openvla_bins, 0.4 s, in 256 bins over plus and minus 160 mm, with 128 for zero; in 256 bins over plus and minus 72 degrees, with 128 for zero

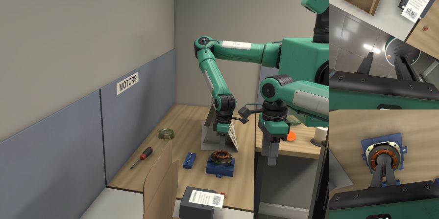R 259 168 1398, -1 95 32, -27 31 -91, 9. L 306 138 913, -1 95 32, -1 -32 95, 51. Base. Camera 1563, 0 -95 -32

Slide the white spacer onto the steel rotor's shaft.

128 125 127 128 128 128 50 128 128 128 128 128 128 117 128 128 128
